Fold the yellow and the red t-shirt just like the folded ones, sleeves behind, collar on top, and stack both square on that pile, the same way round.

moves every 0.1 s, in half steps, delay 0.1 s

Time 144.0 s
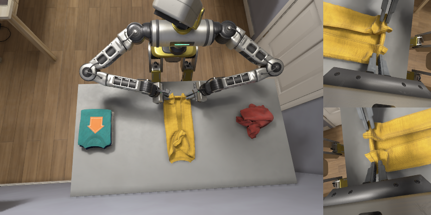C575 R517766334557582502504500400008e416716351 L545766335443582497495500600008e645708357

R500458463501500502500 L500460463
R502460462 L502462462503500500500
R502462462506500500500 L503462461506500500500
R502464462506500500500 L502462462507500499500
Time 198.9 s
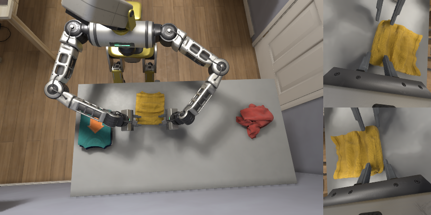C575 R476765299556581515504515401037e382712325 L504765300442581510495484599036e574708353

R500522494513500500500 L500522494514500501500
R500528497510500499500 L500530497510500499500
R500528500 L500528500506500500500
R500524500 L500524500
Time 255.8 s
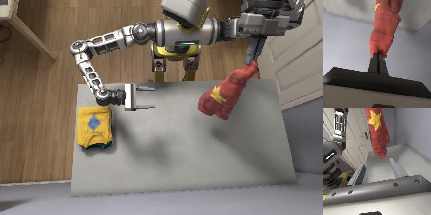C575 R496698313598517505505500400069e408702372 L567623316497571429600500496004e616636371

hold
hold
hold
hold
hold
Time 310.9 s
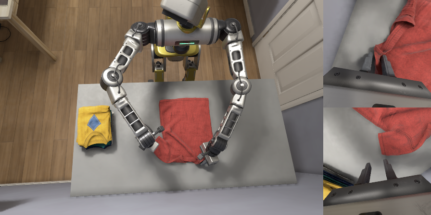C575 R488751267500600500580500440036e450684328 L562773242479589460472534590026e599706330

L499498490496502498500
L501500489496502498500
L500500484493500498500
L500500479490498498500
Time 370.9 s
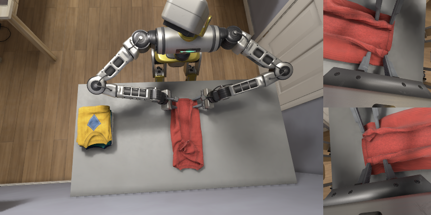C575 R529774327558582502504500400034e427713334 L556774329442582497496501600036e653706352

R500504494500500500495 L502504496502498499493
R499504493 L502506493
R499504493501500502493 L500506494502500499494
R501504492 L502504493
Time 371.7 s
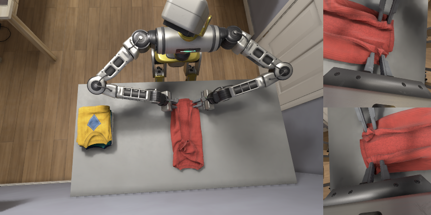C575 R529774325558581503505500400012e427713333 L557774326443582497495501600011e652706351

R499506493500502503496 L500504494502500499497
R501506492 L501506492
R501504492500500500495 L500506494500500500495
R499504493500500500500 L500506494
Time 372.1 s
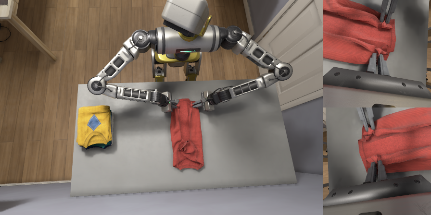C575 R529774324558582503505500400003e428713333 L557774325443582497496500600004e652706351

hold
R499506498
hold
hold
R499504498
hold
R499506498
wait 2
R500498497 L502500496
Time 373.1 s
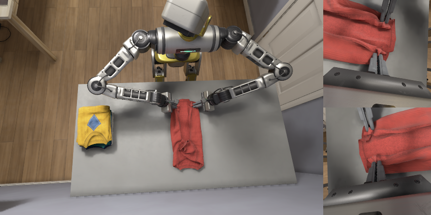C575 R529774324558582502504500400003e428713333 L557774325442582497496500600004e652706351

R500490494 L502492493
R501480489 L501480489
R501470486 L501468486502500499500
R500464482 L500460482
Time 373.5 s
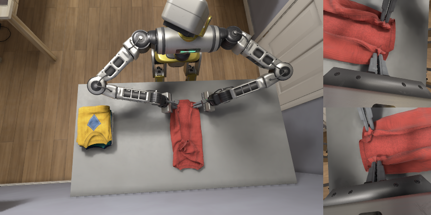C575 R529771322557582503504500400003e428711332 L557771324443582497495500600004e652704351

R501460476501500502500 L501458476
R501460470 L500458469
R503460466 L500460466
R502462465 L502462465
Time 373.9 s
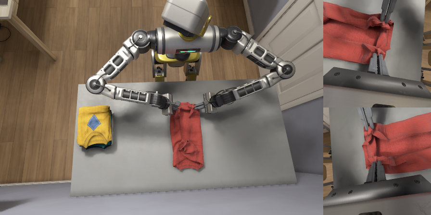C575 R529762317557582503504501400003e428707331 L557762318443582498495499600004e652701349

R500462463 L503464463
R502464465 L502464465
R502464465 L502464465
R503464463 L500464463
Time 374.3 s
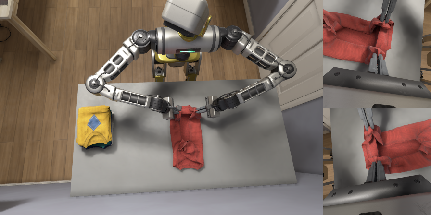C575 R529754309557582503504501400003e430703329 L557755310443582498496499600004e650698347

R502466465 L502466465
R502478477 L500478479
hold
R500500500
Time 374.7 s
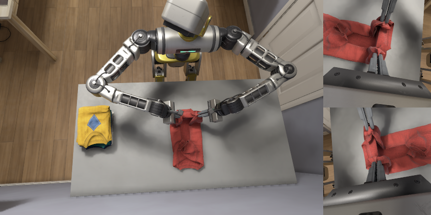C575 R530749303557582503505501400003e431702328 L558749305443582498496499600004e649697345

hold
hold
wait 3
R500484484499500498500e503486497 L501484483498500501500e493486495
R501468467 L501468467e492480491
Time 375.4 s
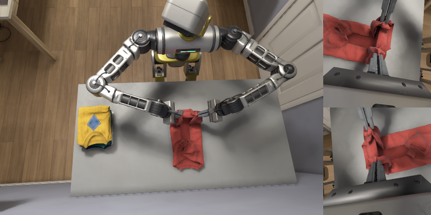C575 R530748302557582503504500400003e431701328 L558748304443582498496500600004e649696345

R502464459499500498500 L502464459e488486486
R504470458 L501470457497500500500
R504474455497500500500 L501472455
R503476453494500500500 L503474453494498500500
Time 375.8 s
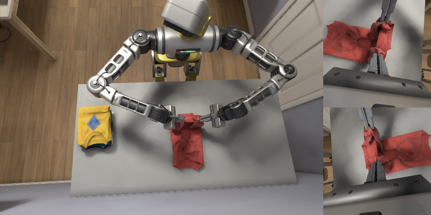C575 R530741293558582502505499400003e434698325 L558741295443582497496501600004e646693342

R501480452494500500500 L503480451494498500500
R501488452494500500500 L501488452494500500500
R501502452494502500500 L501502452494500500500
R503514453493502501500 L503514453494500500500
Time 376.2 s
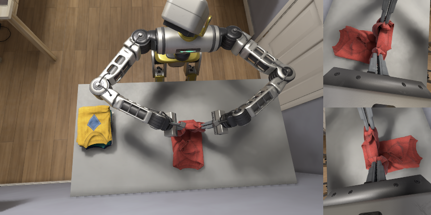C575 R531738283558582499505495400003e438698322 L559738284443582493495505600004e642693338

R501524452493500501500 L503524453493500501500
R503530453493500501500 L503530453492500499500
R501534455494500500500 L503532453492500499500
R501532457493500498500 L502532456493500501500
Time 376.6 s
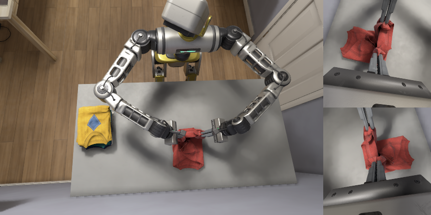C575 R531744273558582495505491401003e442701320 L559744274443582489495510599004e638697334

R502532459492500499500 L502532459493500501500
R503532461 L502534462494498500500
R502536462494502500500 L502534462493498498500
R500536463494502500500 L502536462493500498500
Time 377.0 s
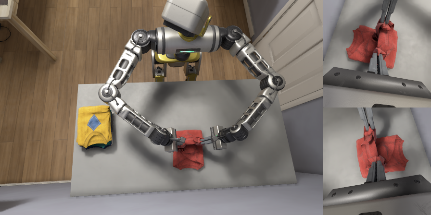C575 R532751265558581491505486401003e446705318 L559751266443581486495514599004e634701331

R500536463493500501500 L502536462494500500500
R502536462493500501500 L502536462494500500500
R502536462494500500500 L503536463494500500500
R502534465494500500500 L502536465494500500500
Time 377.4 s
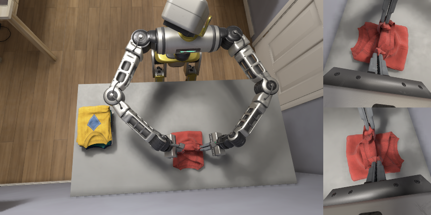C575 R532759257558581488505482402003e451709316 L560759258444581483496518598004e629705328

R501532467 L501532467496500501500
R501528470497502500500 L501528470496500501500
R502520477497500500500 L500522479
R501516486497500500500 L501514486497498500500
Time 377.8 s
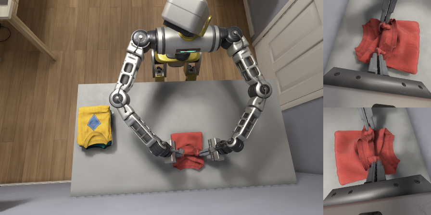C575 R532765251558580486505480402003e456712315 L560765252443580481496520598004e623710326

R499508493 L502508493
L500504497499500498500
hold
hold
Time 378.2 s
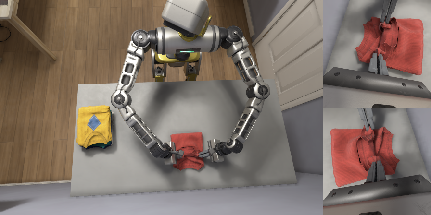C575 R532766250558580486504479402003e457713315 L560766251444580480495521598004e623710326

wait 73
R500504497498500501500 L500502497498500501508
R500508494496500501510 L500504494498500501510
R501508492496500501507 L499506493497500500505
R501506492496500501505 L499504493496502498504
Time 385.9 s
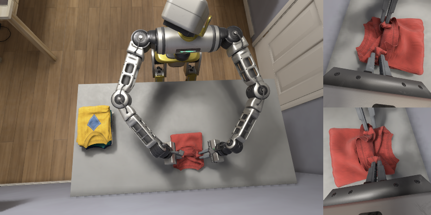C575 R532767249558580484505478403013e457713315 L560767250443580479495522597014e622711326

R501502492494500500500 L501502492494502500500
R501502492494500500518 L501502492494500500516
R499500490494500500500 L501502492494498500500
R501500489494500500500 L501500489494500500500
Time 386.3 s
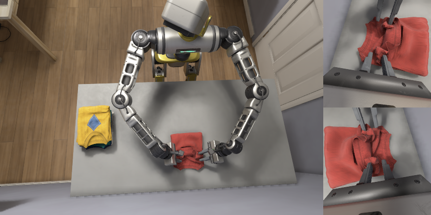C575 R532767247558579481504474404028e458714315 L560767248444579477496526597027e622711326

R501502486494500500500 L501500486493500501500
R501502483492500499500 L500502484493500501500
R500502482490500501500 L500502482492500499500
R500502479490500501500 L500500479492500499500
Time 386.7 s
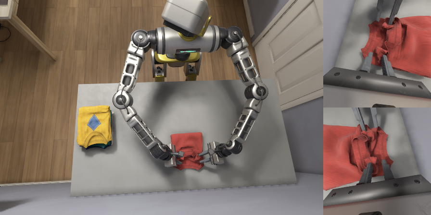C575 R533767244558578477504469405028e459714315 L560767245444578473496530595027e620712325

R500502479492500499500 L502500477490500501500
R502500477492500499500 L502502477490500501500
R503498479492500499500 L502500477490500498500
R500498479489500499500 L500498479490500498500
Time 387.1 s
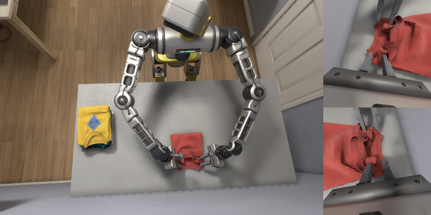C575 R533768239558576472505463407028e461715314 L561768241444576467496537593027e618713324

R499500480490500501500 L500498482492500499500
R501500483493500501500 L500500484493500501500
R503498487494500500500 L501500486493500501500
R499498490 L499500490
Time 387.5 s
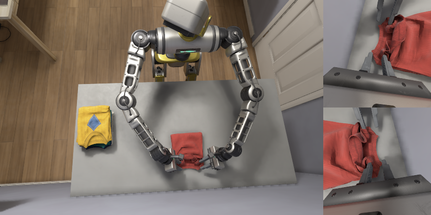C575 R533767236558574468505457410028e463716314 L561767237444574463496543590027e616714324

hold
hold
hold
hold
hold
